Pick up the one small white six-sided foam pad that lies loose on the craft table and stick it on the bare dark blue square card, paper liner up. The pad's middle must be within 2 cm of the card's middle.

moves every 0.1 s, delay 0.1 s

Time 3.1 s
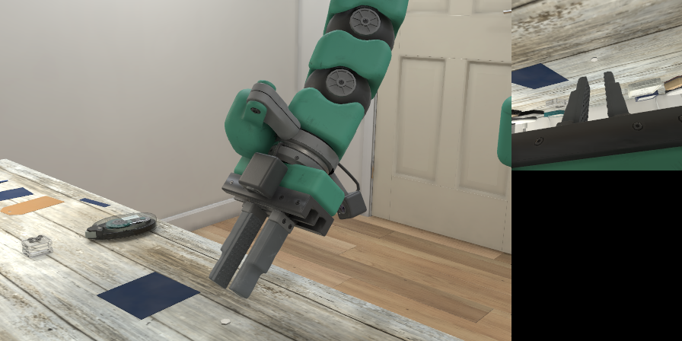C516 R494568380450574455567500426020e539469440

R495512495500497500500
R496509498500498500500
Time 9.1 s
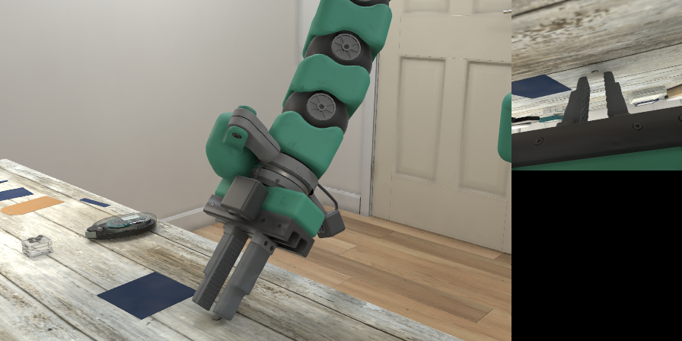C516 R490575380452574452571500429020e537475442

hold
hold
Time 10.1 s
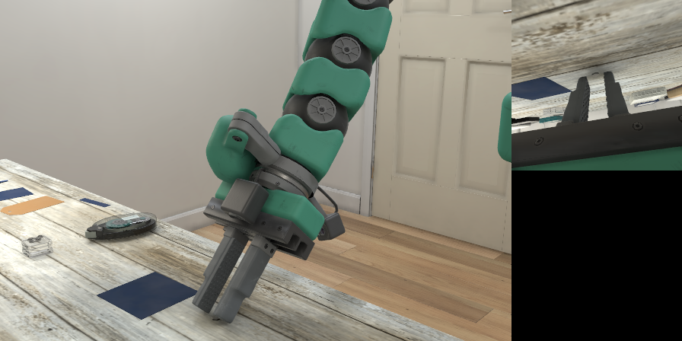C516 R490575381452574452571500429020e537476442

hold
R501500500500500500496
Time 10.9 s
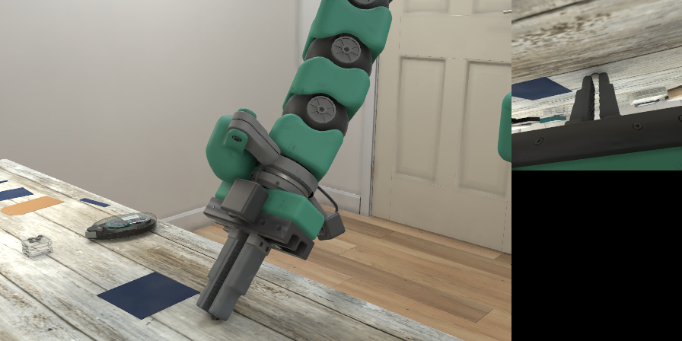C516 R490575381452573452571500429008e537476442

hold
R499491502
R495483505500501499500
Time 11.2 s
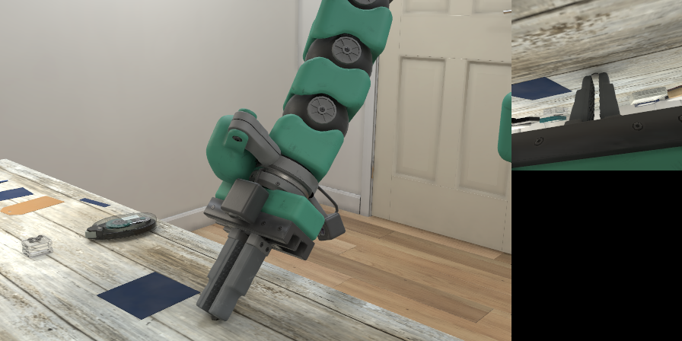C516 R490575381452574452571500429008e537476442

R485478511500503500500
R475479517500505500500
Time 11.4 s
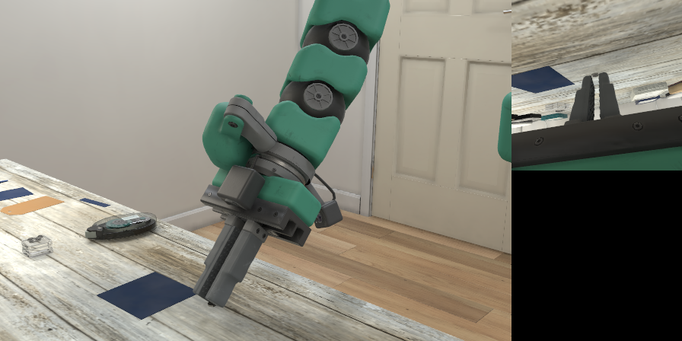C516 R488571382452574453570500428008e537473442

R468487520500505500500
R468497520500505500500
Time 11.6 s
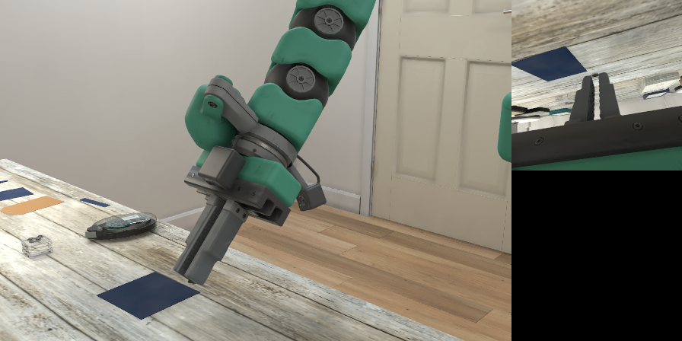C516 R482567386450574455567500426008e537469444

R477505514500504501500e502513503
R487507509500503501500e501513499
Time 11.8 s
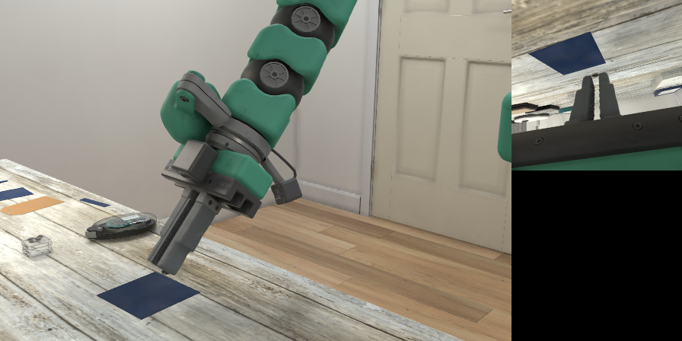C516 R476568391449574456564500424008e537471446

R490508507e495507496
R491509506500502500500e490502493
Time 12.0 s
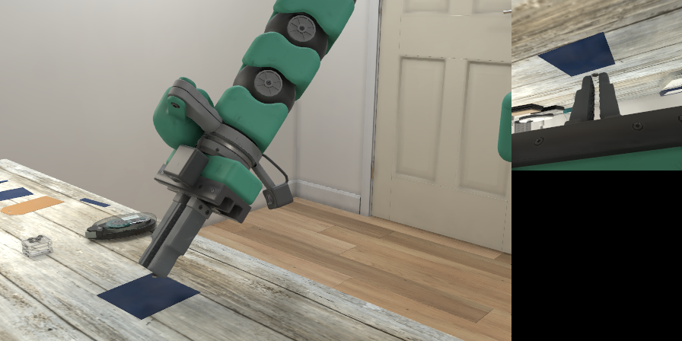C516 R474569392448574457563500422008e538474446

R494511504500501500500e485499491
R498513503e485500491
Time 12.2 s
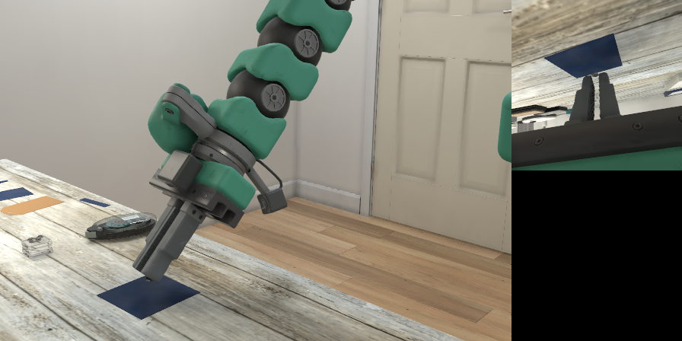C516 R472571393447573458563500422008e536474445

R501510502
R500505501
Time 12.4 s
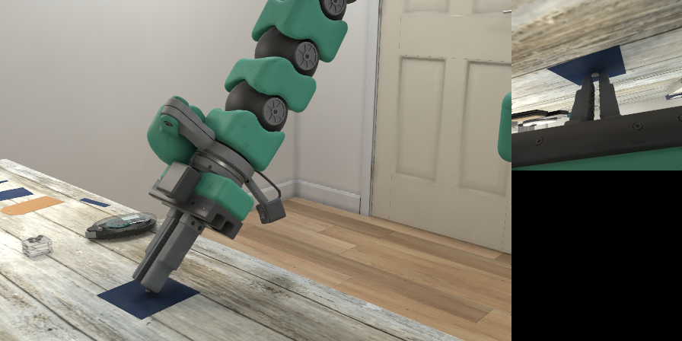C516 R472574393447574458563500422008e532474443

hold
hold
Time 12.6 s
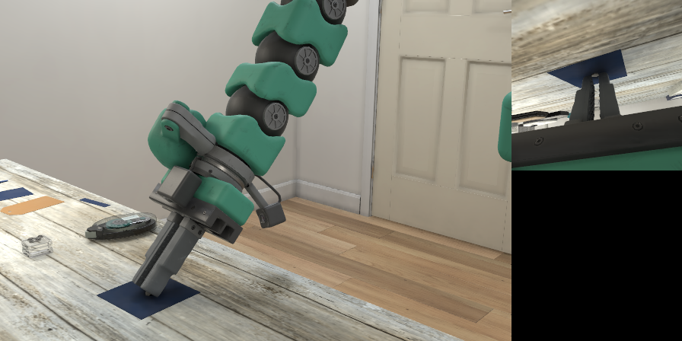C516 R472575393447573457563500422008e532475442

R500501501500500499506
hold
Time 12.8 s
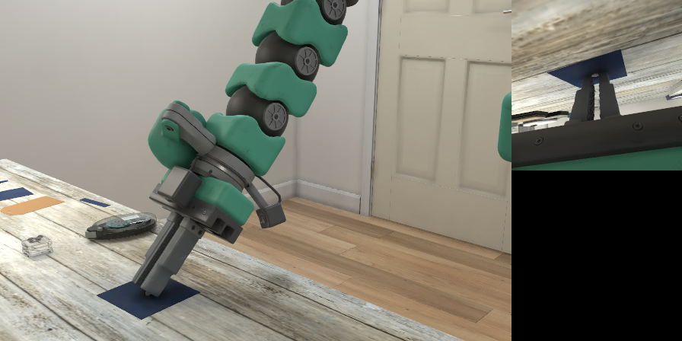C516 R472575393447573457563500422008e532475442

hold
hold
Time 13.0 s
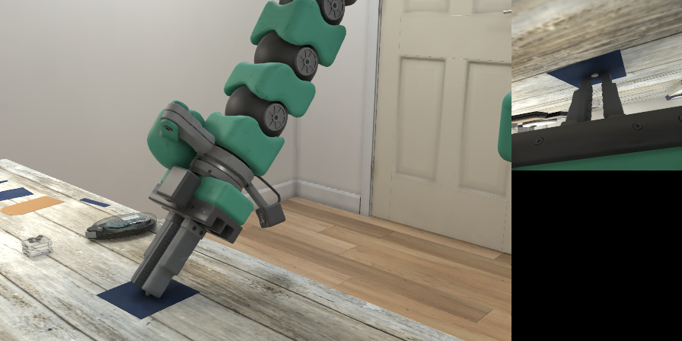C516 R472575393447573457563500422014e531474442

R500500501
R500496501
R500493502
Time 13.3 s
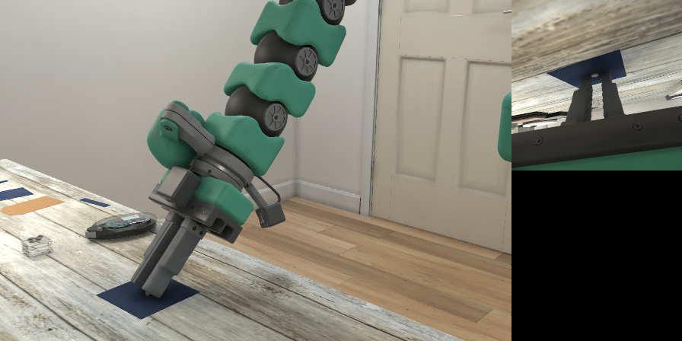C516 R472575393447573457563500422014e531474442

R498492505
R496495507
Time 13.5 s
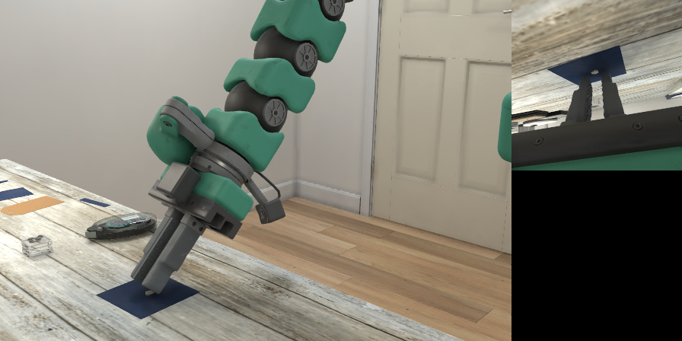C516 R472573394447574457563500422014e532474442

R496500506
R498503504
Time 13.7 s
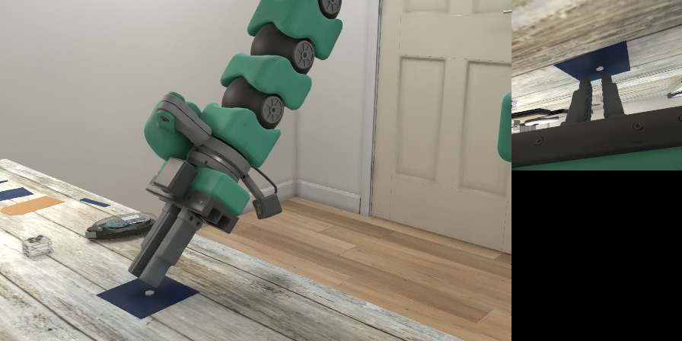C516 R471573395447574457563500422014e531472443

R499503503
R500502501
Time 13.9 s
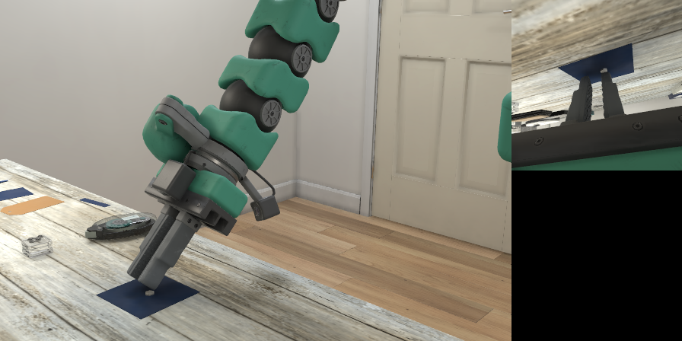C516 R470574396448574457563499422014e530473443

R500501500
hold
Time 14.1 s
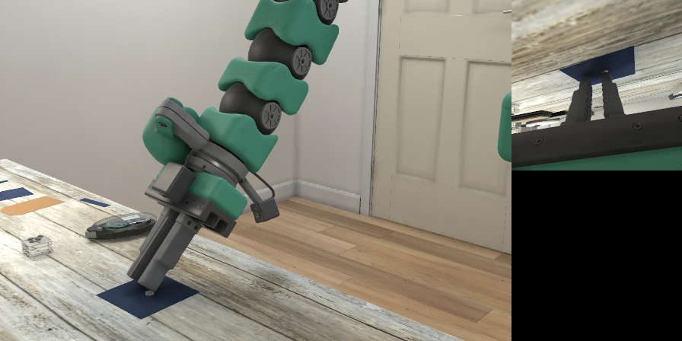C516 R470574396447574457563499422014e530473443

hold
R502491501
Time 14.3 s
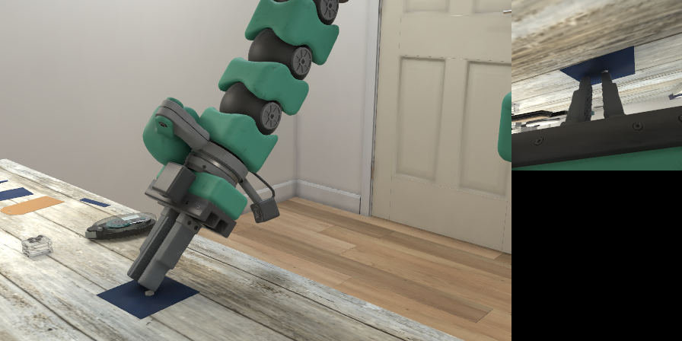C516 R470574396447574457563499422014e530473443

R504482503501500500516
R510472508
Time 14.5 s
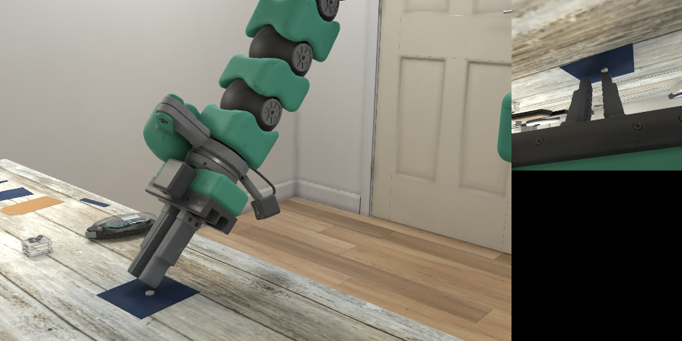C516 R471572396447574457563500422014e530473443

R517470513500500500535
R522472517
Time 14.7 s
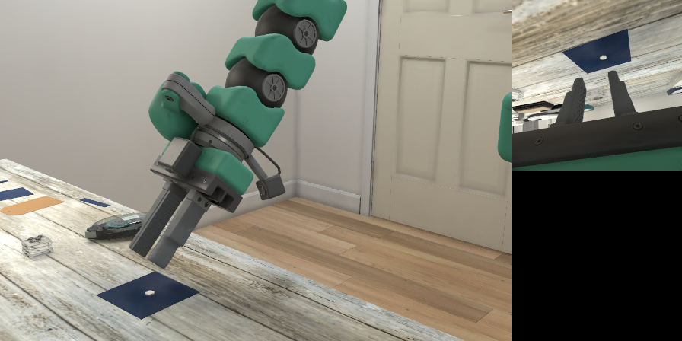C516 R473566398447574458562500422043e533469447

R523476519500500500519
R521481517
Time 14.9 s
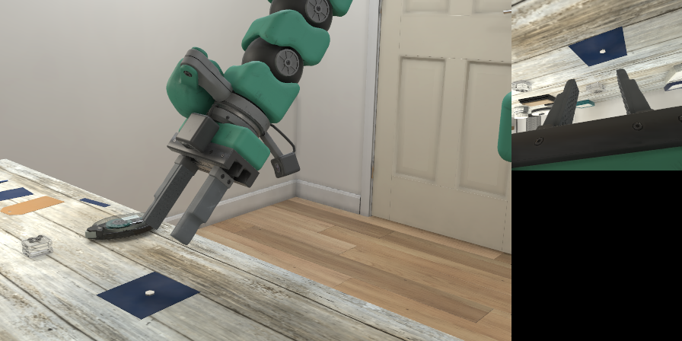C516 R477561402447574458562500422063e535462450

R516486514
R510492507
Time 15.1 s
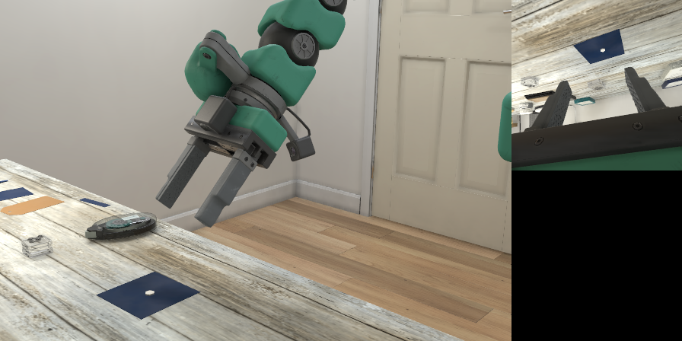C516 R481557405446573458562501422069e538456453

hold
hold
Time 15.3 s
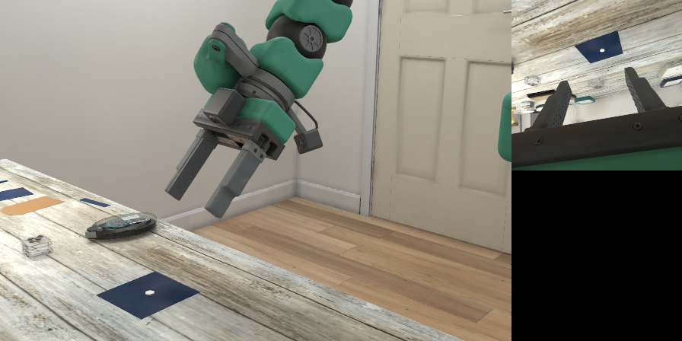C516 R483556406447573458562500422069e540455455

hold
hold
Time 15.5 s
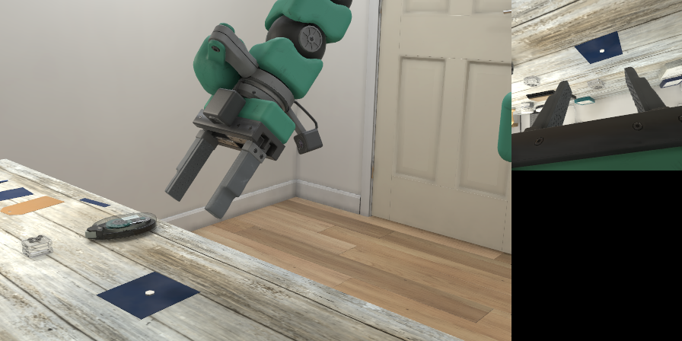C516 R483556406447573458562500422069e540455455

hold
hold
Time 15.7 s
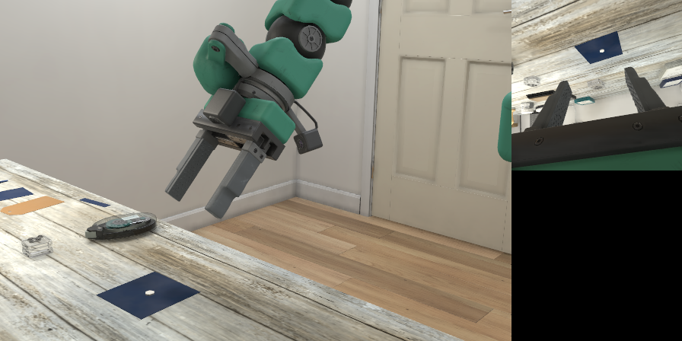C516 R483556406447573458562500422069e540455456

hold
hold
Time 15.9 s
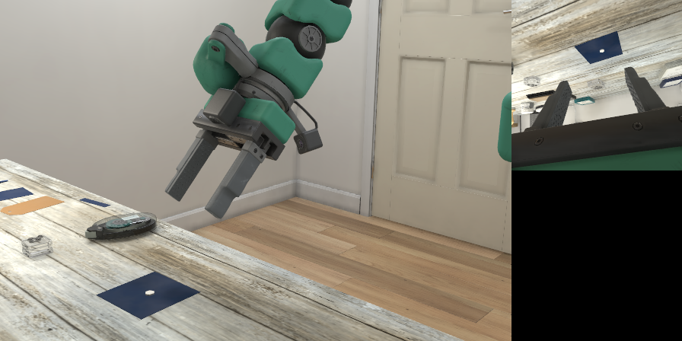C516 R483556406447573458562500422069e540455456

hold
hold
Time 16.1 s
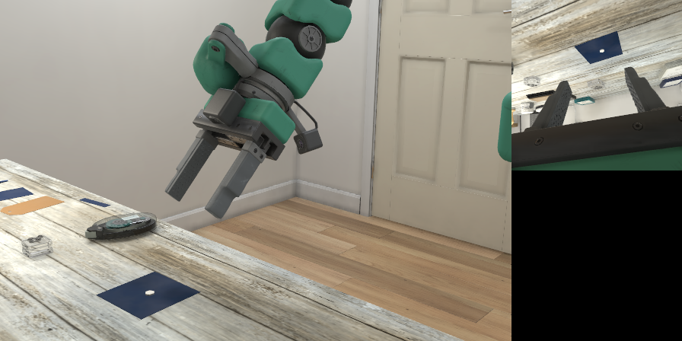C516 R483556406447573458562500422069e540455456

done
